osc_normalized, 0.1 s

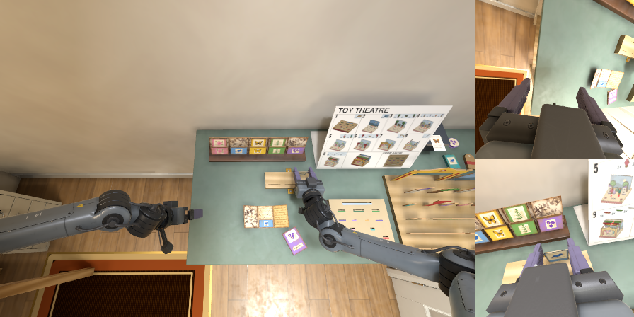R 472 -265 86, 87 0 -48, 0 -100 0, 49. L 299 180 137, 17 -30 -94, 0 -95 31, 94. Base. Head 0 69. Camera 216 0 890, 36 0 -93, 0 -100 0

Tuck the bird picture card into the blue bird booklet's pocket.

[-0.019, 0.023, 0.046, 0.022, 0.042, 0.014, 0.01, 0.000, 0.000, 0.000, 0.000, 0.000, 0.000, -1.00, 0.000, 0.000, 0.000, 0.000, 0.000]
